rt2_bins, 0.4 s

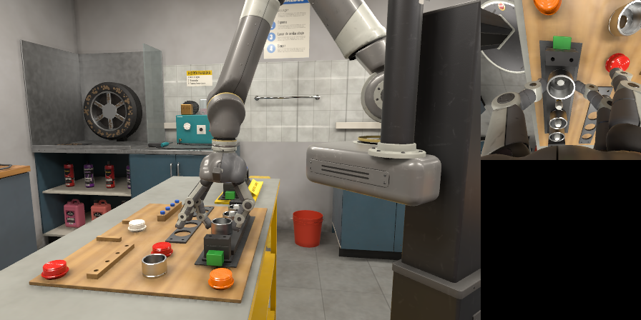R 301 298 95, 3 4 -100, 67 74 5, 47, tips 0 -37 176, 30 97 176, 0 34 178, -30 96 176. Base. Camera -387 689 369, 83 -54 -15, -55 -84 -1

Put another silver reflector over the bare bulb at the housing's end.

0 128 128 111 128 128 128 200 128 128 128 128 128 128 128 128 128 128 128 128 128 128 128
